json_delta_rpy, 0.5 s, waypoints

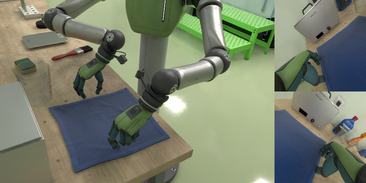R 543 -81 945, 2 -2 -100, 76 -64 3, 40, tips 15 20 124, 21 74 125, 4 74 125, -12 75 122, -27 77 109. L 719 137 946, 3 -2 -100, -77 64 -3, 40, tips 15 -19 124, 24 -74 125, 6 -74 125, -10 -40 66, -22 -39 60. Camera 1219 337 1511, -77 -26 -58, -36 93 5

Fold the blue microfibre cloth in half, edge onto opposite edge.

{"right": {"position": {"x": 2.0, "y": -0.6, "z": -28.9}, "grip": 0.42, "thumb": {"thumb_x": 0.0, "thumb_y": -0.3, "thumb_z": 0.0}, "index": {"index_x": 0.0, "index_y": 0.2, "index_z": 0.0}, "middle": {"middle_x": 0.0, "middle_y": 0.1, "middle_z": 0.0}, "ring": {"ring_x": 0.0, "ring_y": 0.4, "ring_z": 0.0}, "little": {"little_x": 0.0, "little_y": -0.5, "little_z": 0.0}}, "left": {"position": {"x": -1.9, "y": -1.1, "z": -32.2}, "thumb": {"thumb_x": 0.1, "thumb_y": 0.3, "thumb_z": 0.0}, "index": {"index_x": 0.0, "index_y": -0.3, "index_z": 0.1}, "middle": {"middle_x": 0.0, "middle_y": -0.2, "middle_z": 0.1}, "ring": {"ring_x": 0.1, "ring_y": 0.0, "ring_z": 0.1}, "little": {"little_x": 0.5, "little_y": 0.0, "little_z": 0.5}}}
